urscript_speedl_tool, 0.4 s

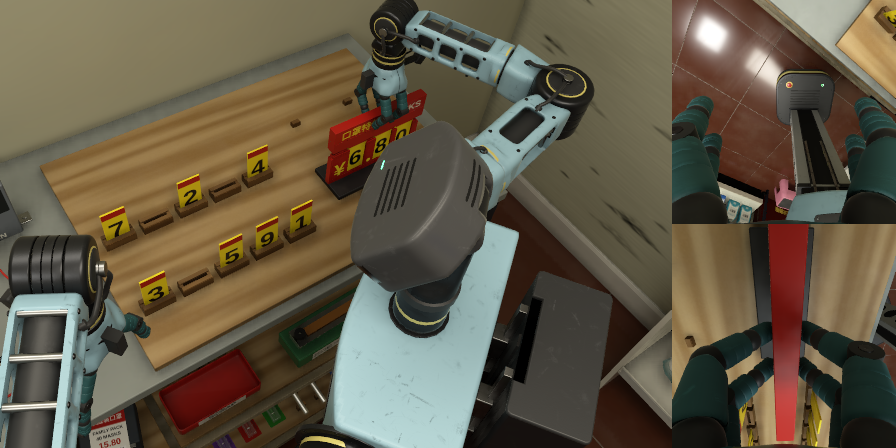R 169 948 969, 2 100 -2, 57 -3 -82, 13, tips 18 -13 130, 19 16 130, -19 16 131, -19 -14 130. L -209 782 344, 0 100 0, 35 0 94, 112, tips 19 66 131, 19 -66 131, -19 -66 131, -19 66 131. Base. Camera 1115, 7 80 59, 100 -9 0

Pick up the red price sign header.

speedl(in_tool([0.000, 0.001, 0.033, 0.00, 0.00, 0.00]), a=5) # right
rq_move(255) # right
set_thumb([0.000, 0.000, 0.000]) # right
set_index([0.000, 0.000, 0.000]) # right
set_middle([0.000, 0.000, 0.000]) # right
set_ring([0.000, 0.000, 0.000]) # right
speedl(in_tool([0.000, 0.000, 0.000, 0.00, 0.00, 0.00]), a=5) # left
rq_move(0) # left
set_thumb([0.000, 0.000, 0.000]) # left
set_index([0.000, 0.000, 0.000]) # left
set_middle([0.000, 0.000, 0.000]) # left
set_ring([0.000, 0.000, 0.000]) # left
set_base([0.000, 0.000, 0.000])
